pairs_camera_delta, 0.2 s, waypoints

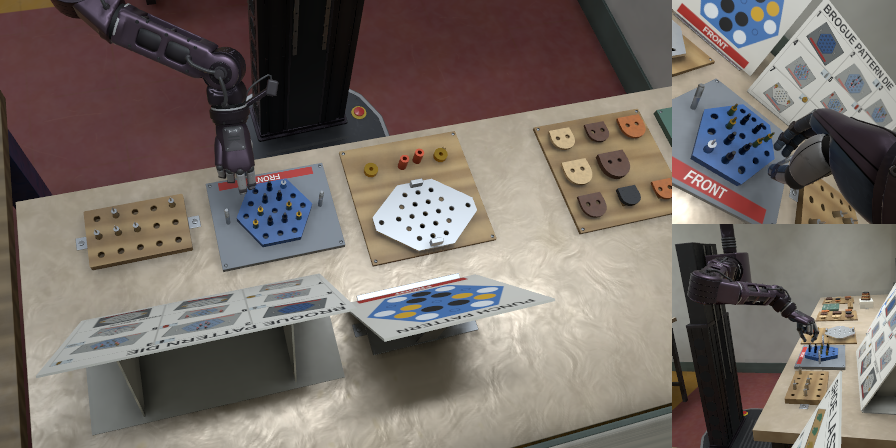R -162 -81 1144, -7 50 87, 19 86 -48, 17, tips 12 25 104, 20 54 105, 5 55 106, -9 35 51, -18 34 47. Base. Camera 1908, 9 -42 -90

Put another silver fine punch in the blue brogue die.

position x=-56 y=+16 z=-13 rotation rx=-0.4 ry=+2.1 rz=+4.3 grip=+1 thumb thumb_x=+0 thumb_y=+0 thumb_z=+0 index index_x=+0 index_y=+0 index_z=+0 middle middle_x=+0 middle_y=+0 middle_z=+0 ring ring_x=+0 ring_y=-1 ring_z=+3 little little_x=+0 little_y=+0 little_z=+0 | base forward=+0 left=+0 turn_left=+0.0
